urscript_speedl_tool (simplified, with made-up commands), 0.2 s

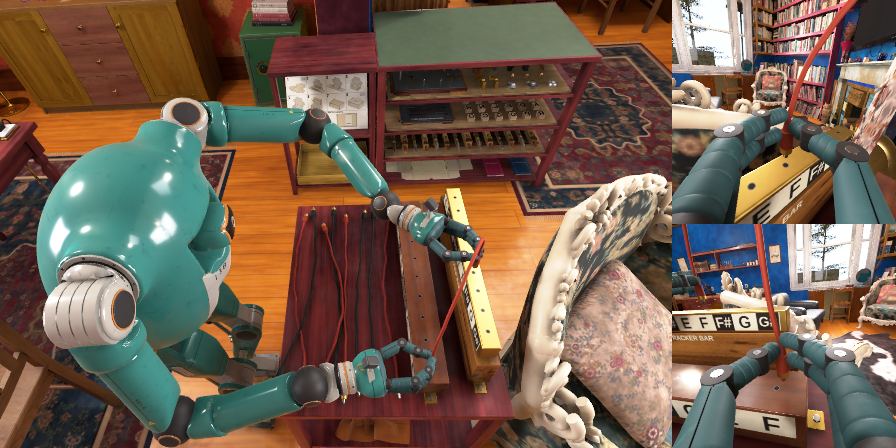R 131 770 296, 98 0 18, 18 3 -98, 1, tips 0 -12 145, 12 3 146, -12 9 146. L 250 688 496, 75 -4 -67, -67 -1 -75, 2, tips 0 13 145, 12 -4 147, -12 -8 146. Base. Camera 888, -5 76 65, 100 6 0

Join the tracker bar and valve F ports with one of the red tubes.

right: speedl(in_tool([-0.004, -0.002, 0.008, 0.00, 0.00, 0.00]), a=5)
right: rq_move(255)
right: set_thumb([0.000, 0.000, 0.000])
right: set_index([0.000, 0.000, 0.000])
right: set_middle([0.000, 0.000, 0.000])
left: speedl(in_tool([-0.008, 0.003, 0.013, 0.00, 0.00, 0.00]), a=5)
left: rq_move(255)
left: set_thumb([0.000, 0.000, 0.000])
left: set_index([0.000, 0.000, 0.000])
left: set_middle([0.000, 0.000, 0.000])
set_base([0.000, 0.000, 0.00])
